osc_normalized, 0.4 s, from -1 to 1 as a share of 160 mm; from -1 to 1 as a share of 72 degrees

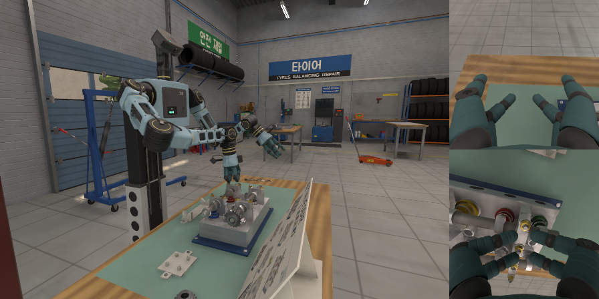R 448 -52 145, 14 4 -99, -22 97 1, 15, tips 19 -15 109, 19 15 109, -19 15 109, -19 -15 109. L 593 204 245, 70 3 -71, 2 -100 -2, 112, tips 19 66 131, 19 -66 131, -19 -22 132, -19 23 131. Base. Camera 806 -949 463, -40 90 -17, 91 41 -1

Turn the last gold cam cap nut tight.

[-0.115, 0.074, -0.006, 0.040, -0.034, 0.692, 0.74, 0.000, 0.000, 0.000, 0.000, 0.000, 0.000, 0.000, 0.000, 0.000, 0.000, 0.000, 0.000, -0.001, -0.002, 0.001, 0.000, 0.000, 0.000, -1.00, 0.000, 0.000, 0.000, 0.000, 0.000, 0.000, 0.000, 0.000, 0.000, 0.000, 0.000, 0.000, 0.000, 0.000, 0.000]
